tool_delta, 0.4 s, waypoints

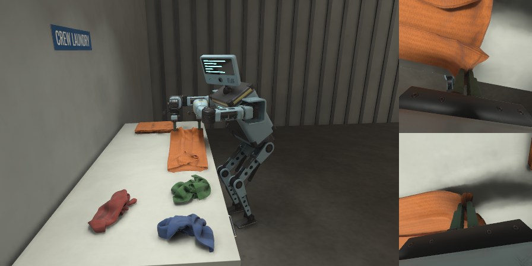R -208 603 2067, 0 100 -1, -7 1 100, 8. L -12 603 2079, 0 100 0, -5 0 100, 8. Base. Camera 1489, -1 29 96, 100 2 0

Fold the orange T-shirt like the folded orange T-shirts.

R501480454500500500496 L501479453500500500498 B500500500
